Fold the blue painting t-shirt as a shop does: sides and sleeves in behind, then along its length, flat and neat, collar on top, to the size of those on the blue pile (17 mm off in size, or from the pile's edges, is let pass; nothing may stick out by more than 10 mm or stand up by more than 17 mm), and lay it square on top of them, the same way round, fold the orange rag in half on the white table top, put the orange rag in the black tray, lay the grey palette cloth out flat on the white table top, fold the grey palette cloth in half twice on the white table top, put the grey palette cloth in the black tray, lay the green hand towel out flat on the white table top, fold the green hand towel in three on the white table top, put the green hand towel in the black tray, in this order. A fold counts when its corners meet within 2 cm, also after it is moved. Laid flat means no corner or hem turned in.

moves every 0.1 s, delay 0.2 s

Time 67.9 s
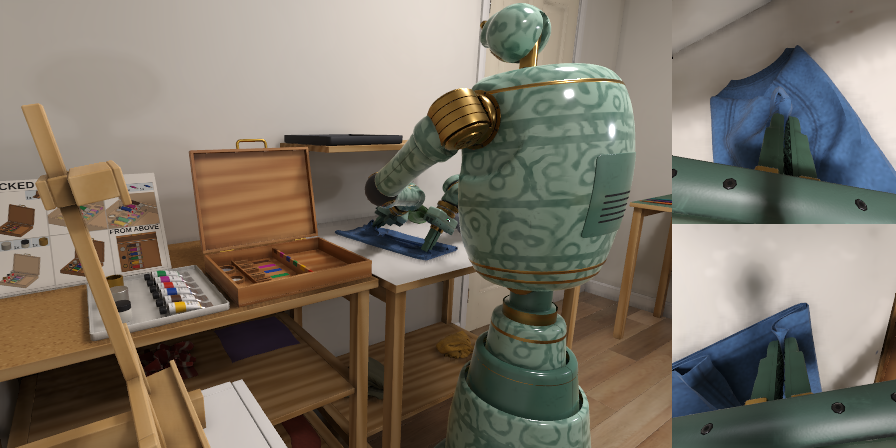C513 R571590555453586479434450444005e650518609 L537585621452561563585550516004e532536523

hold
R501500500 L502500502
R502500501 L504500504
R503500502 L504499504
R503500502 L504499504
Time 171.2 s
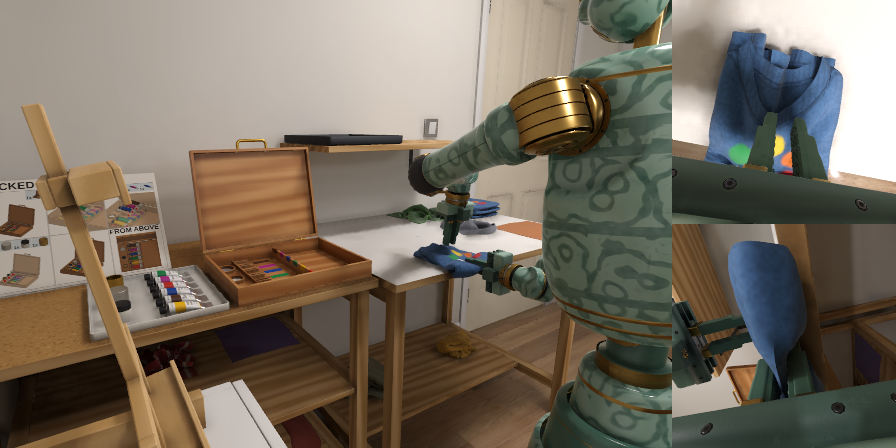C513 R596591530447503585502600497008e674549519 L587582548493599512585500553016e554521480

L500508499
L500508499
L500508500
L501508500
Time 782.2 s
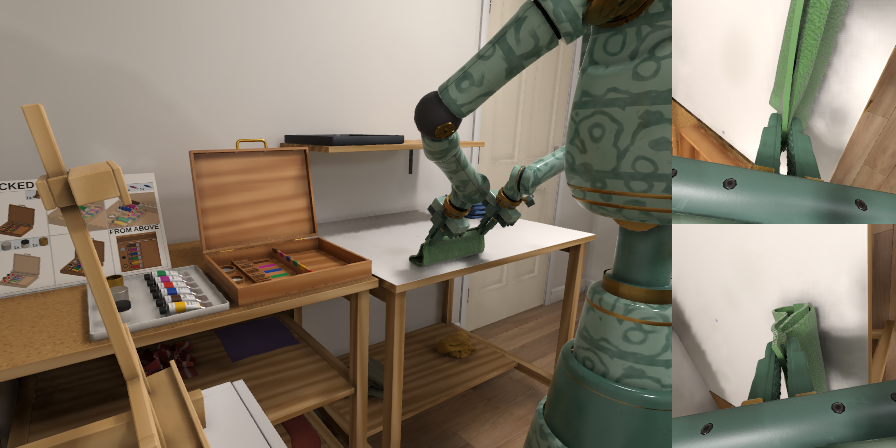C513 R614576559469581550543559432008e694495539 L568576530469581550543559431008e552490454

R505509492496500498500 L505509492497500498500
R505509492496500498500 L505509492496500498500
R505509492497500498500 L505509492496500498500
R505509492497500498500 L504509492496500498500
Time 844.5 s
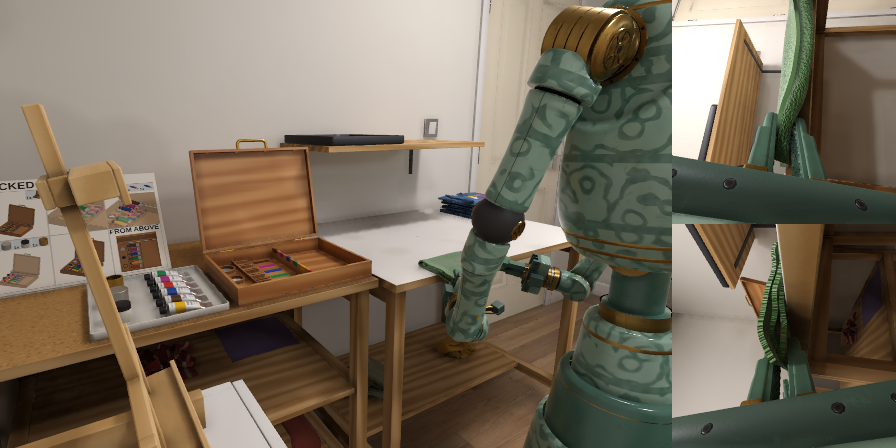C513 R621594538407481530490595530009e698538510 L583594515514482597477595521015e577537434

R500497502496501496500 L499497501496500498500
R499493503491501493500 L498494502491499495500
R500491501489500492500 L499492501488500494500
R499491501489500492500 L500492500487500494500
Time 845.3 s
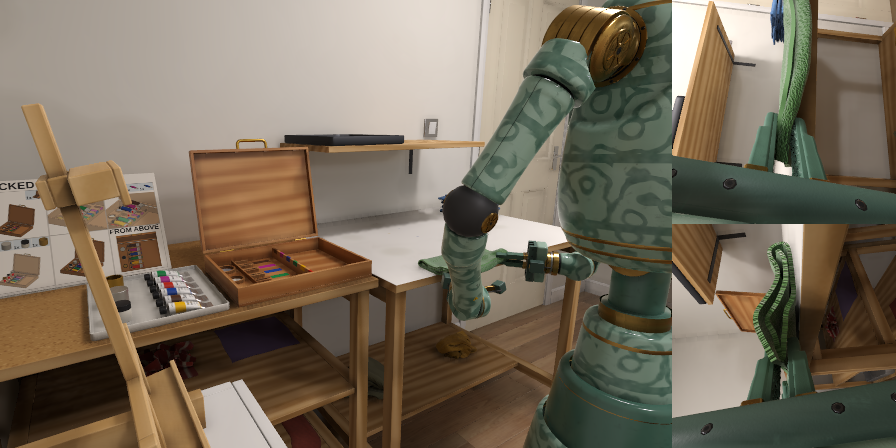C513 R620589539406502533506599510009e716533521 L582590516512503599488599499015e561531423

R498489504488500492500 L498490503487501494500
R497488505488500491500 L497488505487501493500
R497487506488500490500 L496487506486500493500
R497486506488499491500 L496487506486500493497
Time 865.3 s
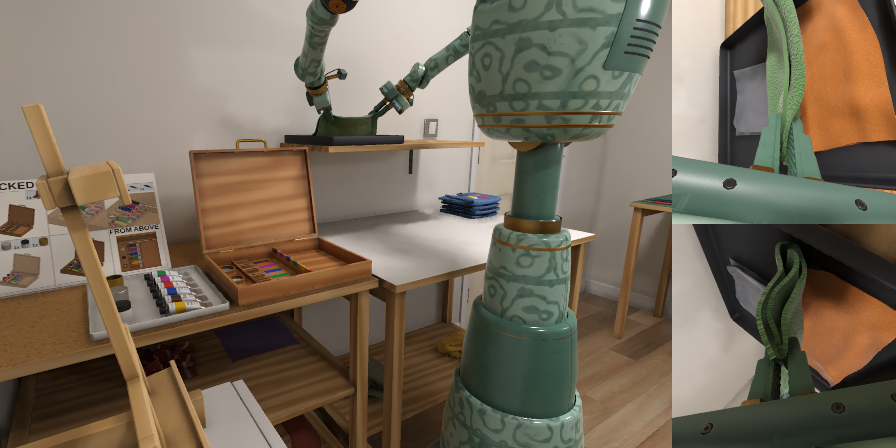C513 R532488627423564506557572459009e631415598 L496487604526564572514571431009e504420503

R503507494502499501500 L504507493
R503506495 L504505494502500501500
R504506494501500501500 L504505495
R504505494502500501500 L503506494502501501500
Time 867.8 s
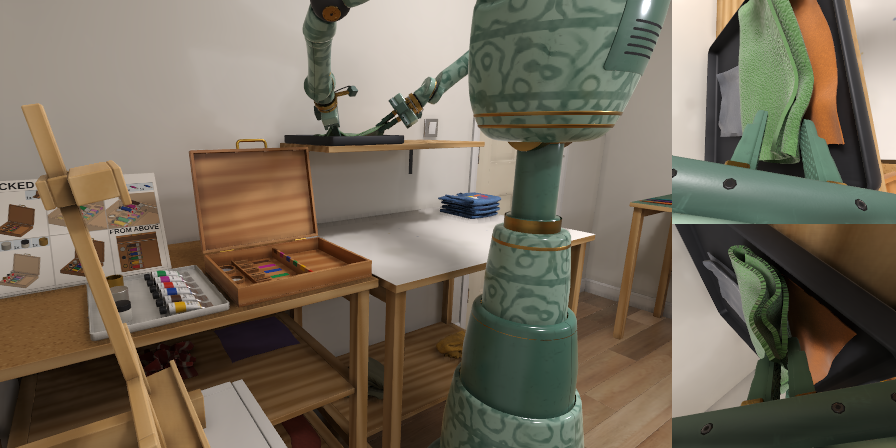C513 R538497619420559512552578466011e639422601 L502497595522559578510578439034e500427491

hold
hold
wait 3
R504499497 L501498496
R507498495 L501497492
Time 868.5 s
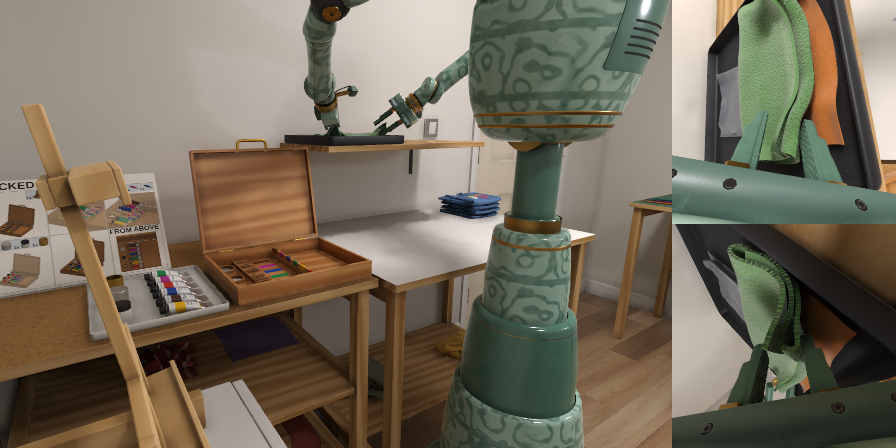C513 R538497618420558512552578466034e639422601 L502497595522559578510578438034e500427491

R508497494 L502497490
R508497494 L502497490
R508497494 L502497490
R507497495 L501497491
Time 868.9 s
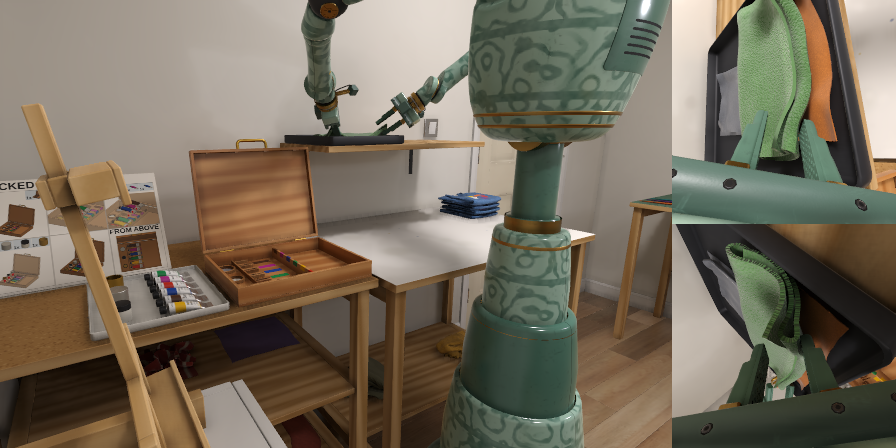C513 R540497617420558512552578466034e641421602 L502496592522559578510578439034e498426488

R507496495 L501496492
R507495496 L500495492
R507494497 L499494492
R507493497 L500494492
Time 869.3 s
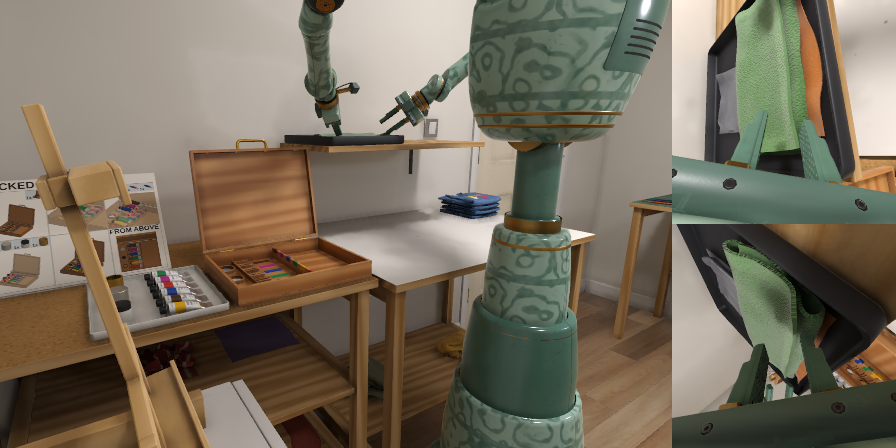C513 R543496615420558512552578467034e644418603 L503495588522559578510578439034e496424485

R507494496 L500494492
R507494497 L500494492
R507493498 L500493493
R507494497 L499494493
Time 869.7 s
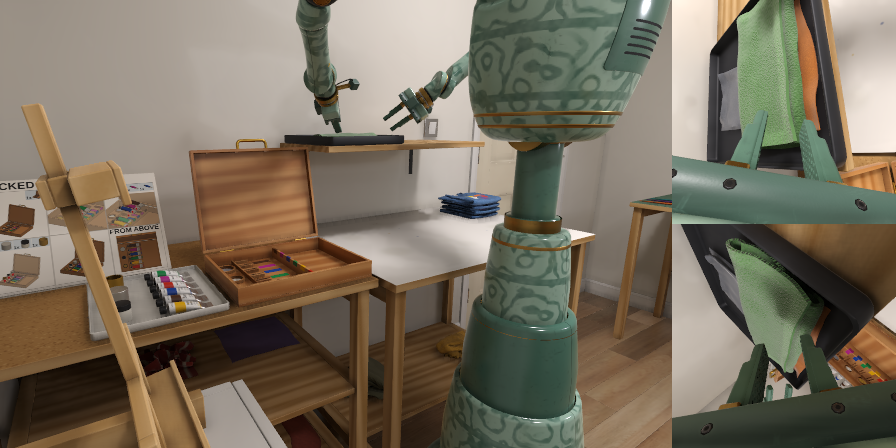C513 R546493613420559512552578466034e647415604 L503493585522559578510578439034e495421482

hold
L500498498
hold
hold
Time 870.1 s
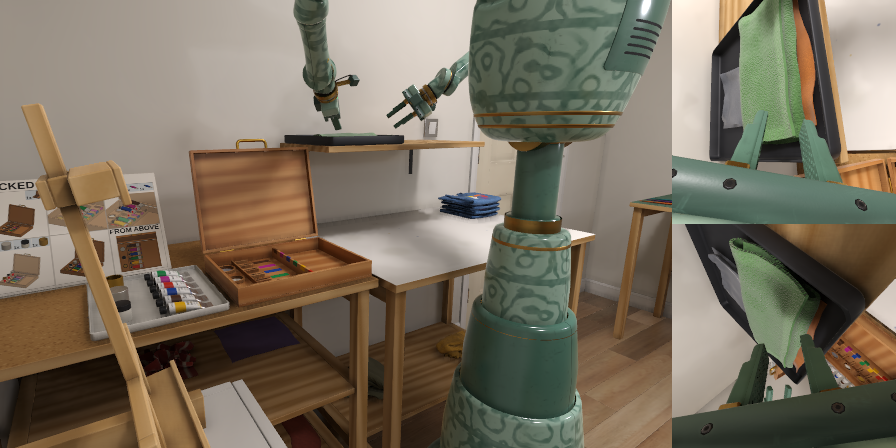C513 R548491613420558512552578466034e649413605 L502491582522559578509578439034e493419479

R508487501500500500536 L496487494500500500536
R516476502 L491477488500499500500
R518478506501506498500 L486479487498495503500
R517488509503512495500 L483488489497490506500
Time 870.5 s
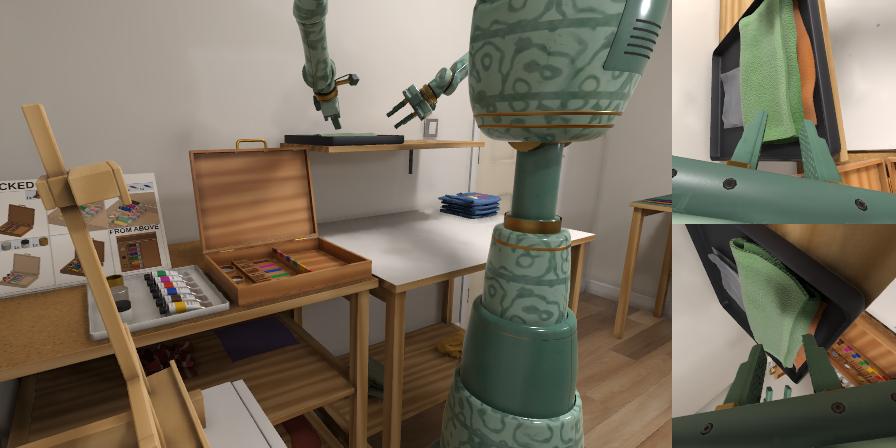C513 R549489613420559512552578466053e650411606 L502489582522559578510578439037e493417478

R517492513505515494500 L479492492497487507500
R517493515505515494500e494478497 L478494492496486507500
R517494514505515493500e495484497 L479493492496486507500
R518494512504515493500e496487497 L480491491497486507500e504475506
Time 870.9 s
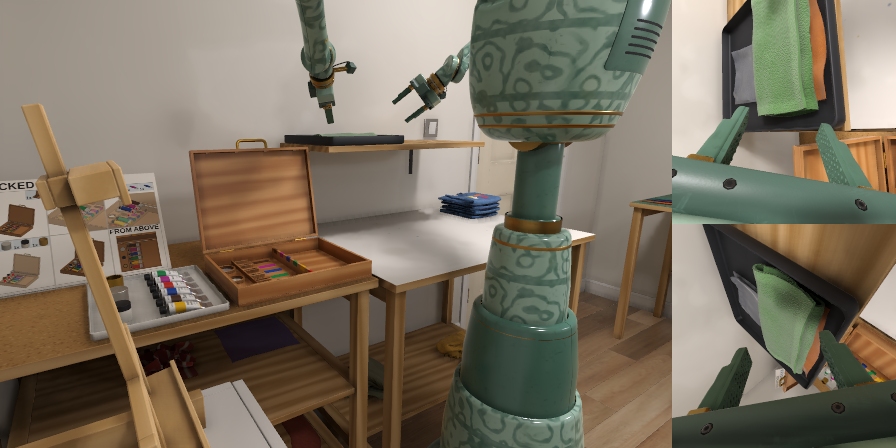C513 R557483617426562525551577462070e651399606 L495482577508562578512577438070e492404477

R519493512504515494500e498490498 L480492490497487508500e502486500
R518492511505514494500e499493499 L480493490496487507500e502490500
R511495507504509495500e499497499 L488497493497491504500e501494500
R504498503501504498500e499499500 L496499498498497502500e501497500
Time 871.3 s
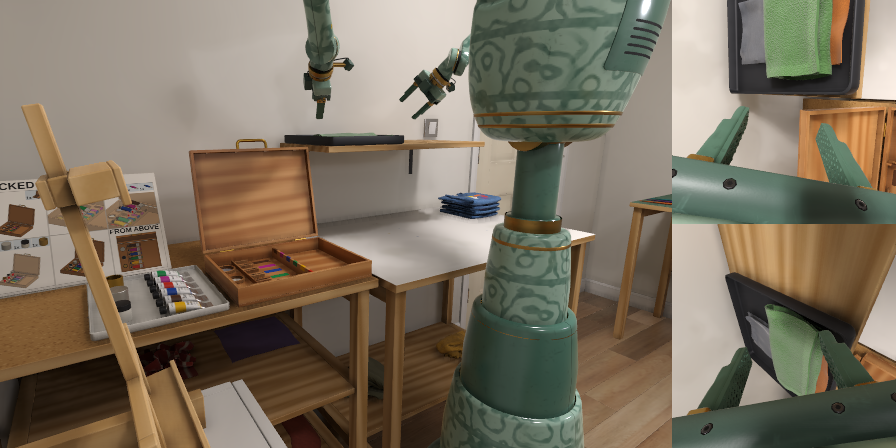C513 R565480623439566544549575456070e650393605 L486479573486565575517576437070e493394479

L500500500
L501499500500500500500
hold
R499500500
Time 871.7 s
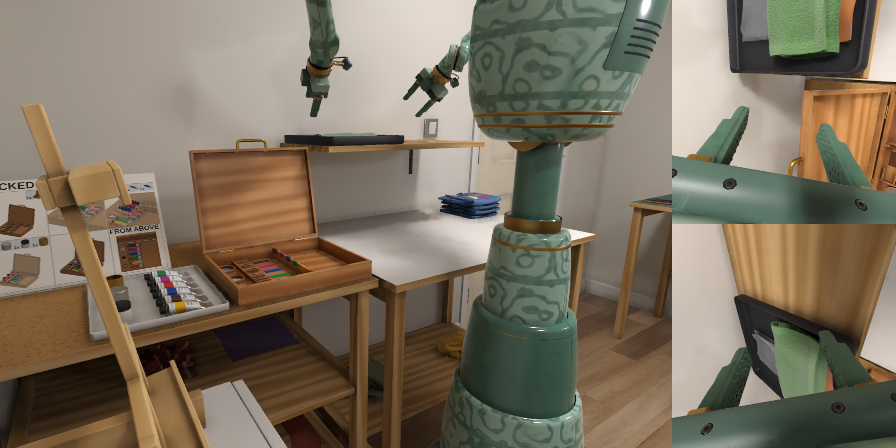C513 R567479625446567551549574454070e650392605 L483479572478567571519574436070e494392480

R487502502498502498500e488504498
R474505505495504496500e476508495
R466506506494505495500e470512493
R465505506494506494500e468515491 L499500500
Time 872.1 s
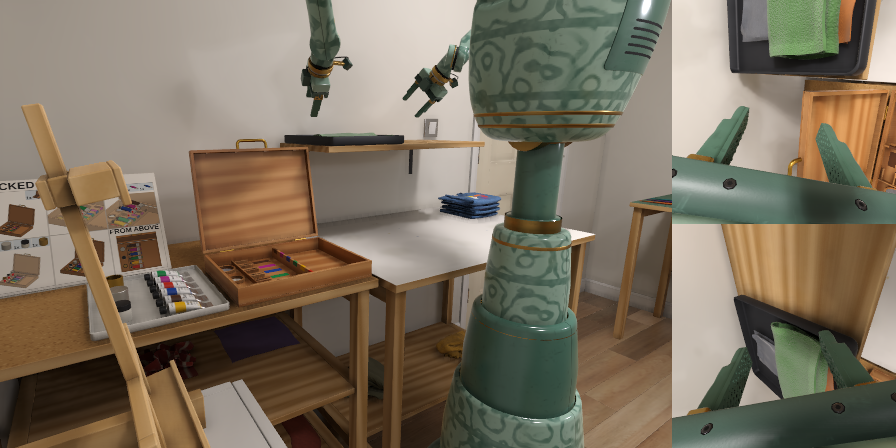C513 R566479625447568551549573453070e648393604 L483478571478567571519574436070e493392479

R466505506494506494500e470519490
R467505506494506495500e471525489
R467505506494506495500e470527485
R468505506494505495500
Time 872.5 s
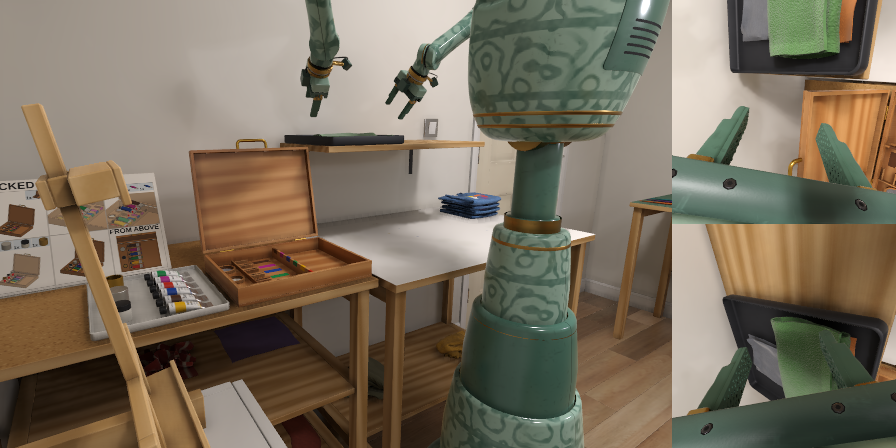C513 R551482628457577548551564442070e635399601 L482479571478567571519574436070e493392479

R469505506494505495500
R471504505495505496500
R479504503496504497500
R490502501
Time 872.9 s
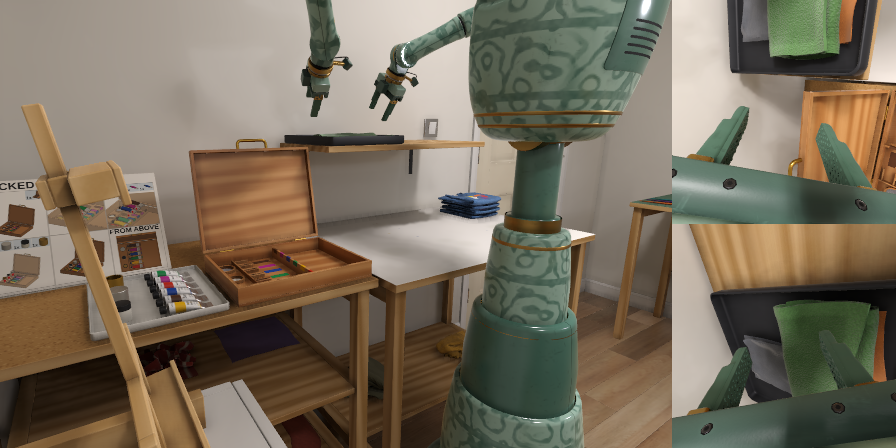C513 R537484631467584543550554433070e620410592 L483479572478567571519574436070e494392479

hold
hold
hold
hold
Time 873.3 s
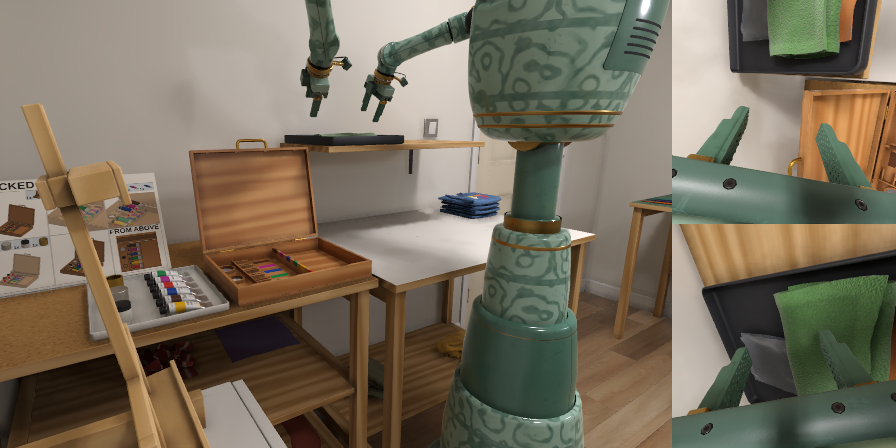C513 R531486631471587541549550429070e611417584 L483479571478567571519574436070e493392479

R500499500
R500499500
R500499500
hold
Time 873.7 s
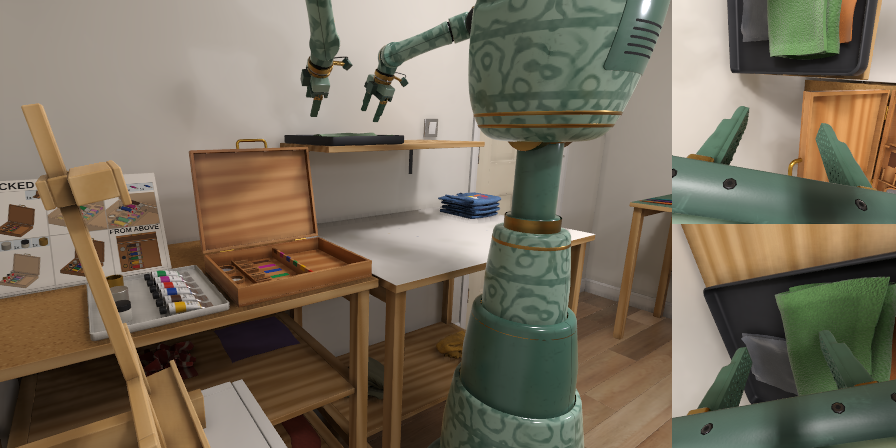C513 R531486631471586541549550429070e612417584 L483479571478567571519574436070e493392479

hold
hold
R500499499
hold
R501498500e501501502 Le501501499
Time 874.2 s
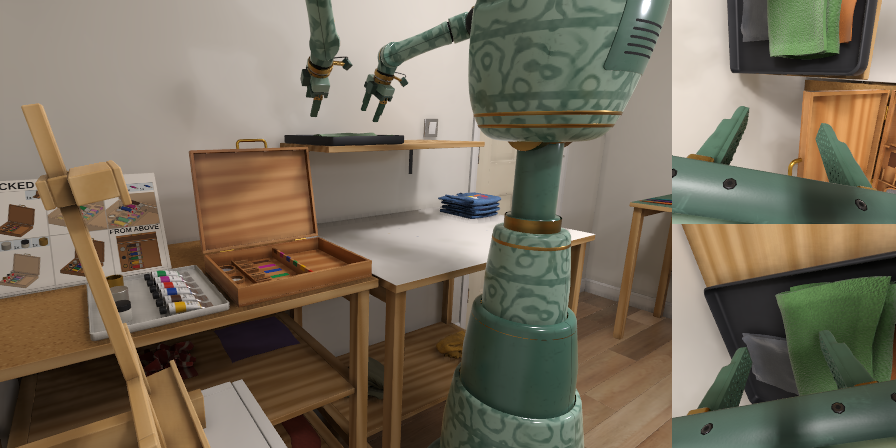C513 R531486631471586541549550429070e611417583 L483479571478567571519574436070e493392479

Re502502504 L501499500e501503497
Re502503505 Le500505494
Re502504505 L500498500e500505493
R500498500e503504504 Le501506494
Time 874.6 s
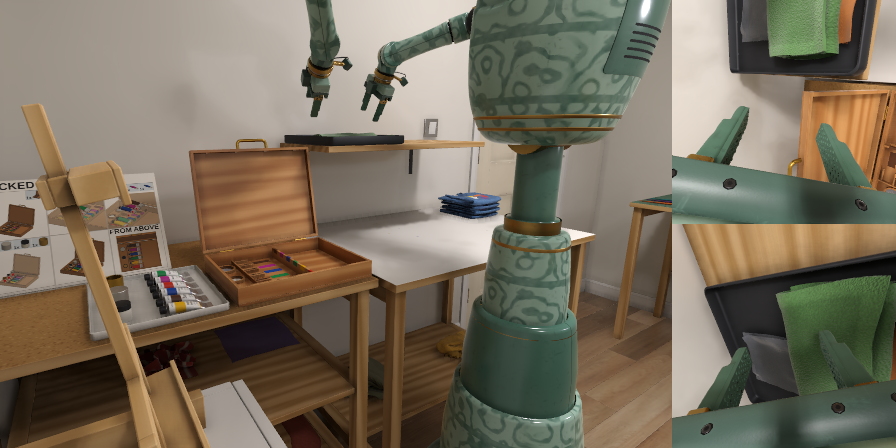C513 R531485631471586541549550429070e612417584 L483479571478567571519574436070e494393479

Re503506505 Le501507493
Re503506505 Le501509492
Re503507505 L500498500e501509492
Re503507504 Le501509492
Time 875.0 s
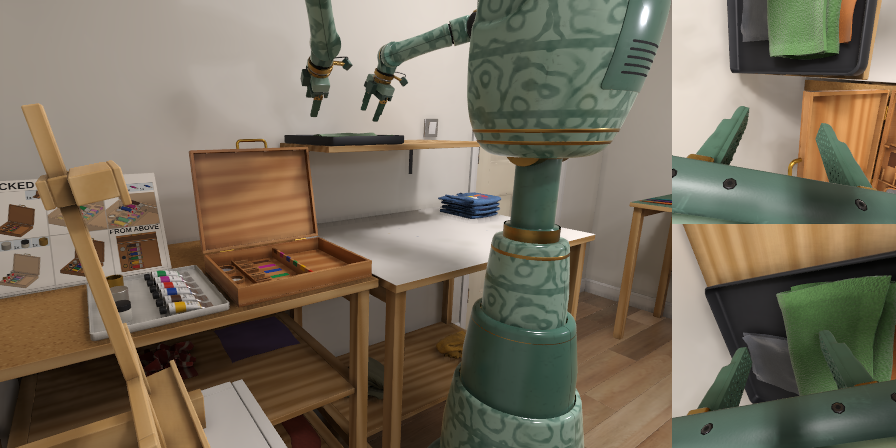C513 R531485631471586541549550429070e613419586 L483478571478567571519574436070e494396476

Re503508503 Le501510493
Re502508503 Le501510493
Re502508503 Le502510494
R501500499e502509503 L500500500e503509495
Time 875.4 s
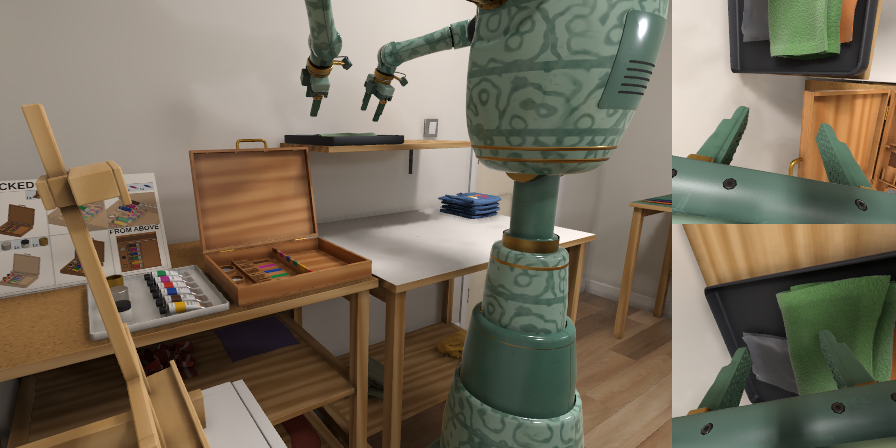C513 R531485631471586541549550429070e614422588 L483478571478567571519574436070e494400473

Re501508503 Le503509495
Re501507501 Le503507497
hold
R500500500e500504500 L501500500e500504498
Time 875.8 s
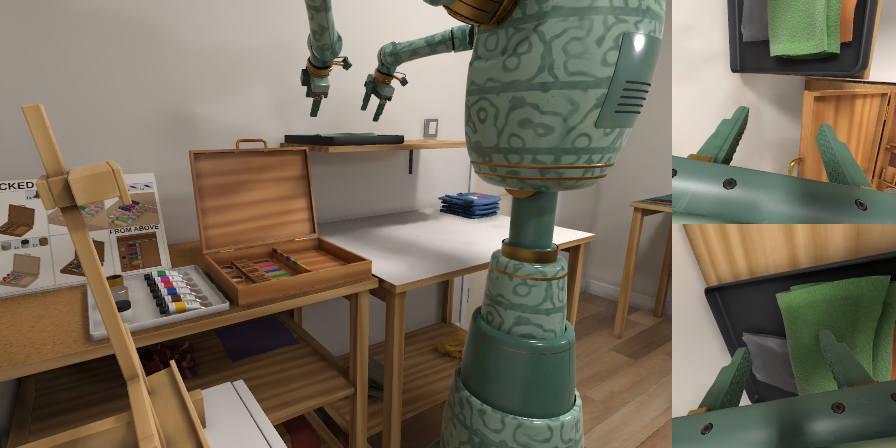C513 R531485632471586541549550429070e616425589 L483478571478567571519574436070e495404470

Re500505501
L500502499
hold
hold
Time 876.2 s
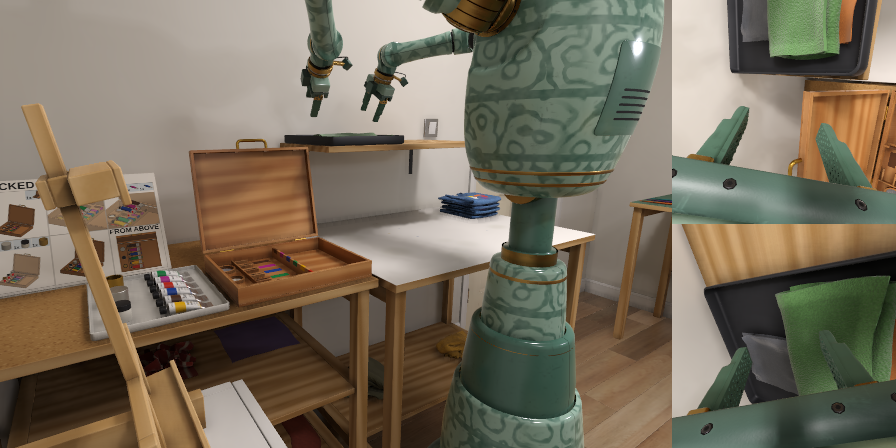C513 R531485631471586541549550429070e616428590 L483478572478567571519574436070e495406469

hold
R503501501498507504494
R505502503495514507500
R506502504494517509494
R505502504495516509500
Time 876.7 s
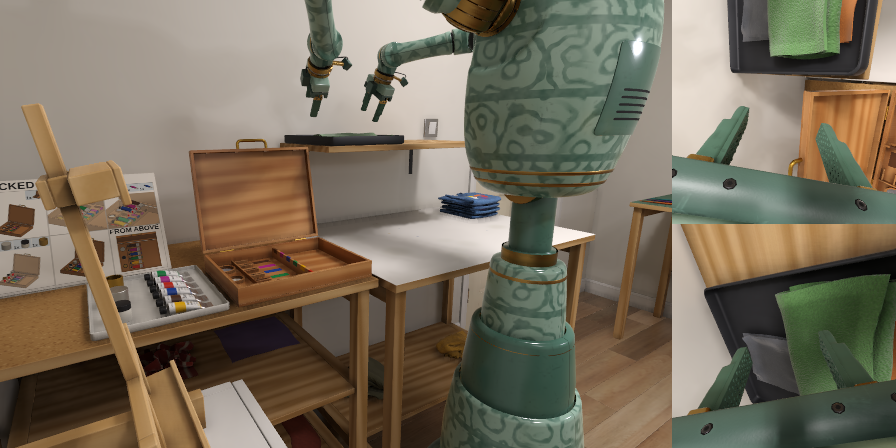C513 R531486632471586541546551427063e616428590 L483479571478567571519574436070e495406469

R505501504495516509494
R506502504495517509500e505496503
R506502504495517509494e504496503
R505502504495516509500e504497503
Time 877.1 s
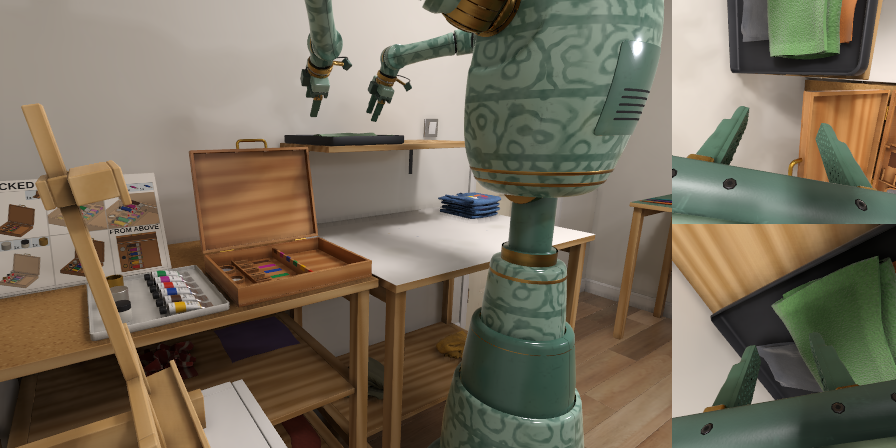C513 R533486634470586542519548415051e619427592 L483479572478567571519574436070e495406469

R505501504495516508494
R506502504495516508500
R506503504495516509494
R506502505495517509500
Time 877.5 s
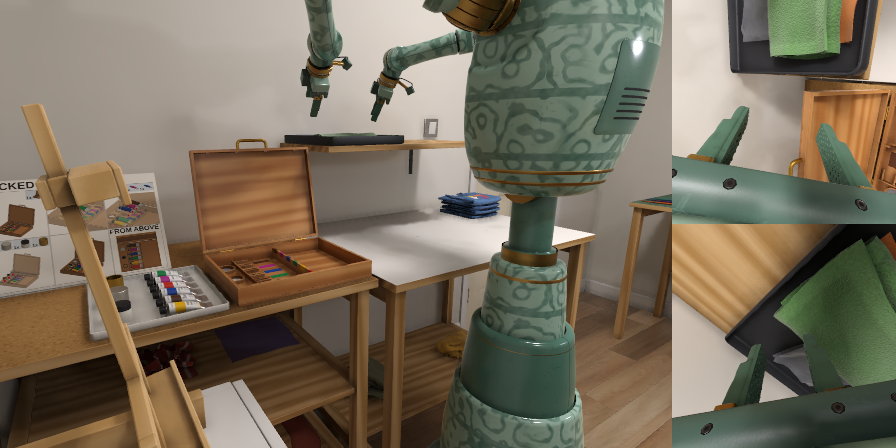C513 R535487636469585543491542410039e621426593 L483478572478567571519574436070e495406469

R506502504495517509494
R505502504495516509500
R505502504495516509497
R506502504495516509500
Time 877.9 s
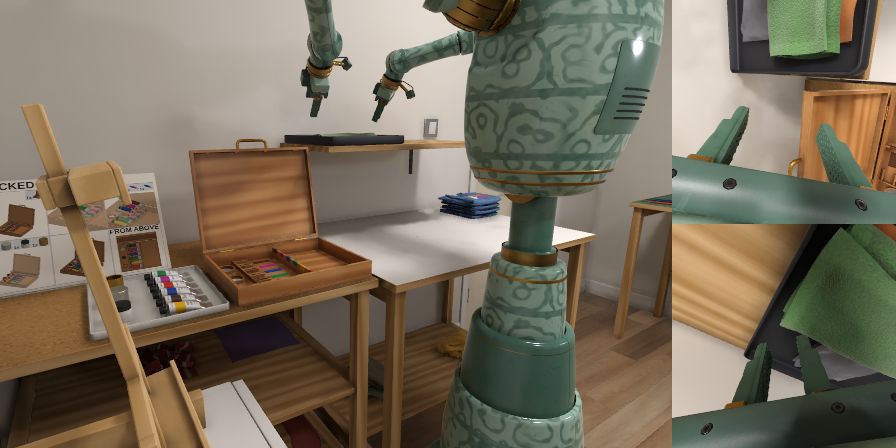C513 R537489638469584544464533413027e623426595 L483479572478567571519574436070e495406469

R506501504495516509500e503497502
R506502504495516509500e503496501
R506502504494517509500e502497501
R506501504494517509500
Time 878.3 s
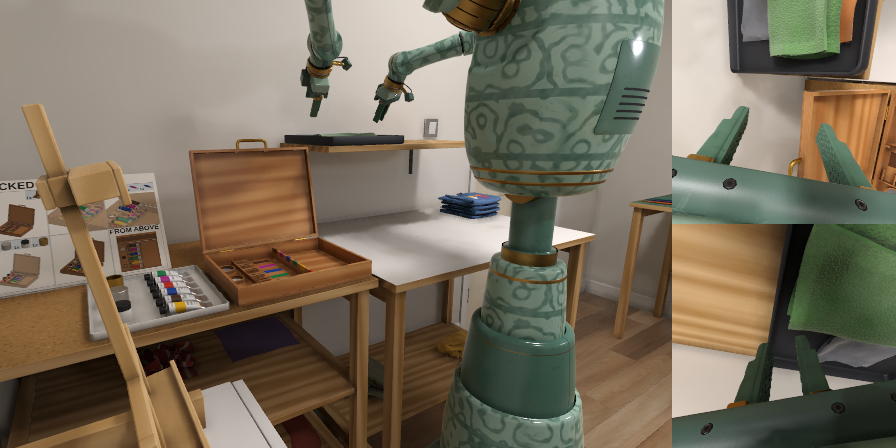C513 R540490640469584545440520422024e624425596 L483479572478567571519574436070e495406469

R506502504495516508500
R505504504496515508500
R503506502497510505500
R502510500
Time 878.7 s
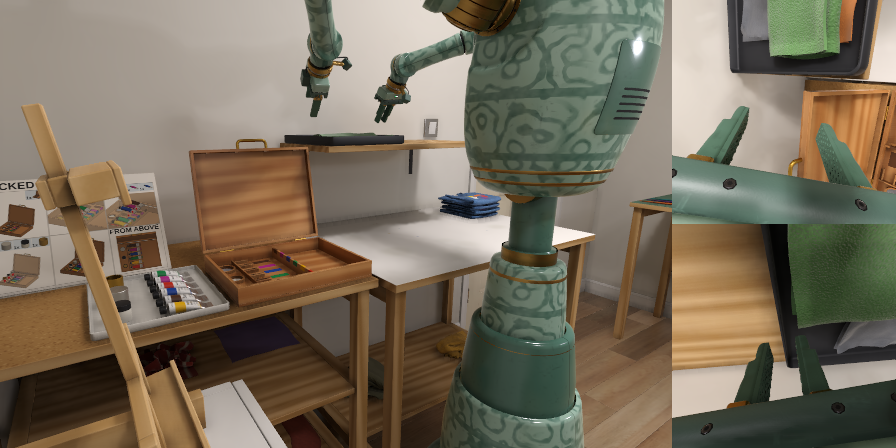C513 R542491641470583546421505439024e626424596 L483479571478567571519574436070e495406469

R501512499
R500512499
hold
hold
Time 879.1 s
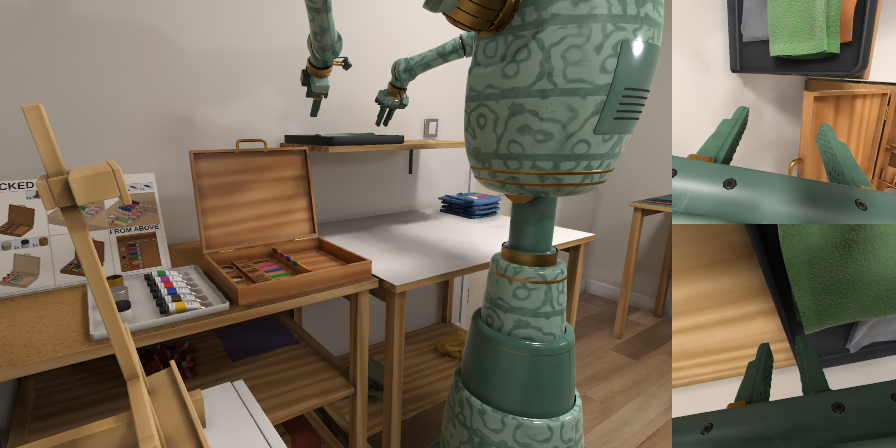C513 R543495642470583546416500446024e626426597 L483479572478567571519574436070e495406469

R501500500
R501500500
hold
hold
hold
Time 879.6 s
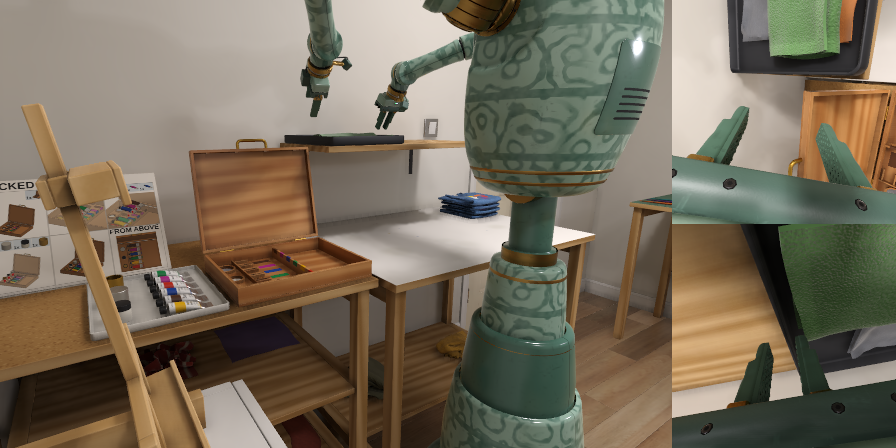C513 R543497642470583547416500446024e625427597 L483479572478567571519574436070e495406469

hold
R501500500
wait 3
R500502501
R499506502
R498508502
R498507503
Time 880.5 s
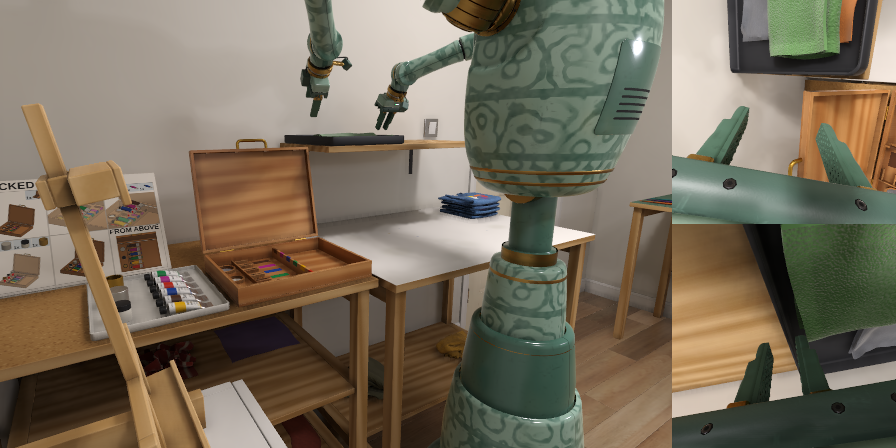C513 R543498643470583547416500446024e625428597 L483479571478567571519574436070e495406469

R498507503
R499507502
R499505501
R500504501
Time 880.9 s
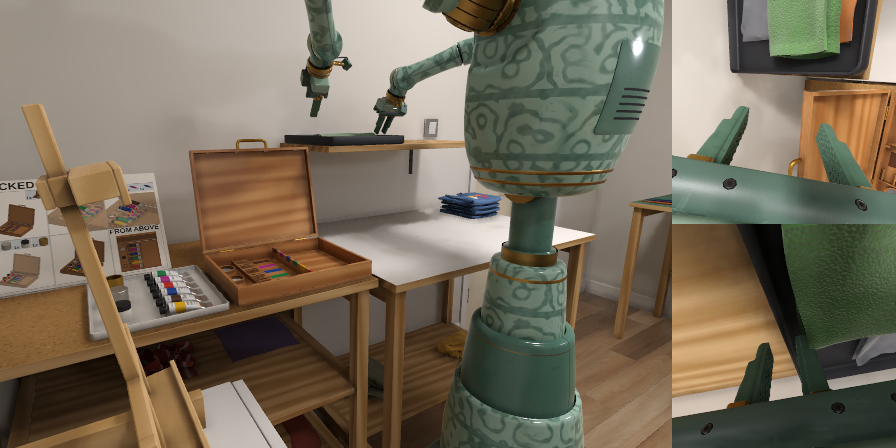C513 R542501644470583546416500446024e623431596 L483479572478567571519574436070e495406469

R500504500
R500503500
R500503501
R500503501
